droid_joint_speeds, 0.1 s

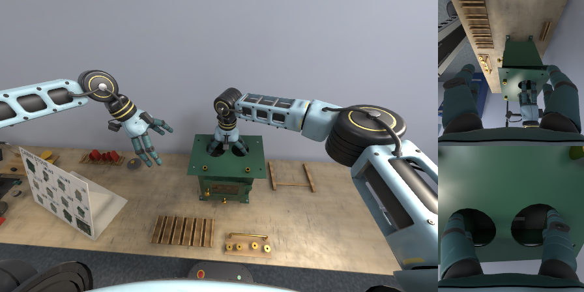R joints 90 8 -102 69 -86 79 151, 522 3 292, 0 1 -100, 0 100 1, 112, tips 17 -81 124, 19 67 132, -19 66 132, -19 -79 126. L joints 118 66 -119 110 -63 69 36, 451 218 391, 0 -37 -93, 100 0 1, 112, tips 18 65 131, 19 -66 131, -19 -66 131, -19 66 131. Torso joints 847. Base. Camera 133 6 783, 64 4 -77, 6 -100 0

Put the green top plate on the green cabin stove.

[-0.08, -0.05, 0.06, -0.24, 0.10, 0.01, -0.21, 0.00, 0.000, 0.000, 0.000, 0.000, 0.000, 0.000, 0.000, 0.000, 0.000, 0.000, 0.000, 0.000, 0.00, 0.00, 0.00, 0.00, 0.00, 0.00, 0.00, 0.00, 0.000, 0.000, 0.000, 0.000, 0.000, 0.000, 0.000, 0.000, 0.000, 0.000, 0.000, 0.000, 0.000, 0.000, 0.000, 0.00]
